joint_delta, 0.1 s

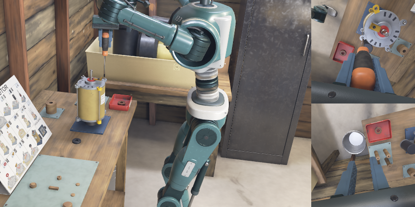R joints 117 71 -102 118 104 -98 47, 374 -311 383, -1 -1 -100, 0 100 -1, 25. L joints 109 5 -97 84 109 -87 -2, 432 -49 378, 1 0 -100, 98 19 1, 29. Torso joints 483. Base. Camera 61 1607 921, 7 -90 -43, -99 -11 7

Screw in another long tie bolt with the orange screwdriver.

R499501499501499501500500 L521499471505523527794472 T501 B500500500
